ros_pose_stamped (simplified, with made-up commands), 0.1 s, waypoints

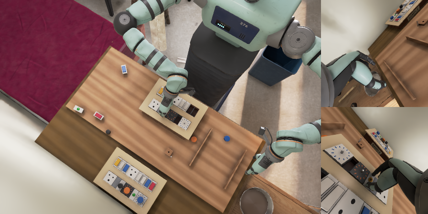R 495 -56 84, 1 0 -100, 100 0 1, 12, tips 12 22 104, 12 57 105, 6 37 62. L 510 351 170, 1 0 -100, -100 1 -1, 36, tips 13 -6 104, 13 -73 105, 5 -37 63. Base. Camera 708 57 1107, -20 -14 -97, -55 83 0
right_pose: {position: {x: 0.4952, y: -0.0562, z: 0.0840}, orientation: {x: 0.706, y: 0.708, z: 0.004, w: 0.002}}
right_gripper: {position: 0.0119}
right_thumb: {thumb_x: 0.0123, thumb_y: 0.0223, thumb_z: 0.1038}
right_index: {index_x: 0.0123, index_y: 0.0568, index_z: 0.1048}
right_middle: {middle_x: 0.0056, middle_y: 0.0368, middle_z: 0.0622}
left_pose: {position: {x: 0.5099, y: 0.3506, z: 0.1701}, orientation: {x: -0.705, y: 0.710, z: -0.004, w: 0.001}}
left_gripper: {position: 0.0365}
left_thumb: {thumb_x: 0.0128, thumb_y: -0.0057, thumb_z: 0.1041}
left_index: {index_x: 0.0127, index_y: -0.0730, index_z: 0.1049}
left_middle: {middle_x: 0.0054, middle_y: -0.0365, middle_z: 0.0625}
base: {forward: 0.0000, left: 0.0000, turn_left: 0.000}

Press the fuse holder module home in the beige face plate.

right_pose: {position: {x: 0.4949, y: -0.0576, z: 0.0764}, orientation: {x: 0.706, y: 0.708, z: -0.002, w: 0.001}}
right_gripper: {position: 0.0000}
right_thumb: {thumb_x: 0.0132, thumb_y: 0.0306, thumb_z: 0.1017}
right_index: {index_x: 0.0140, index_y: 0.0482, index_z: 0.1026}
right_middle: {middle_x: 0.0055, middle_y: 0.0367, middle_z: 0.0608}
left_pose: {position: {x: 0.5123, y: 0.3509, z: 0.1694}, orientation: {x: -0.708, y: 0.706, z: -0.002, w: 0.000}}
left_gripper: {position: 0.0363}
left_thumb: {thumb_x: 0.0130, thumb_y: -0.0056, thumb_z: 0.1041}
left_index: {index_x: 0.0125, index_y: -0.0740, index_z: 0.1049}
left_middle: {middle_x: 0.0056, middle_y: -0.0365, middle_z: 0.0617}
base: {forward: 0.0000, left: 0.0001, turn_left: 0.000}
